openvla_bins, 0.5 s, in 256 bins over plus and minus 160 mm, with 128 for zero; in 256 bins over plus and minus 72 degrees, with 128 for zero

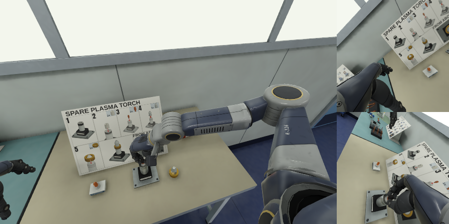R -104 192 539, -1 78 62, -96 -19 22, 6, tips 15 34 124, 24 55 126, 6 55 125, -10 40 63, -21 39 58. L -415 215 372, 0 78 63, 27 60 -75, 96, tips 15 12 123, 21 -106 124, 4 -106 125, -13 -107 122, -28 -104 102. Base. Camera 613, 0 -78 -63

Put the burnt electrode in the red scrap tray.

143 90 117 130 130 131 0 128 128 128 128 128 128 128 128 128 128 128 124 128 129 125 128 128 128 128 128 128 255 128 128 128 128 128 128 128 128 128 128 128 128 128 128 128 128 128 128
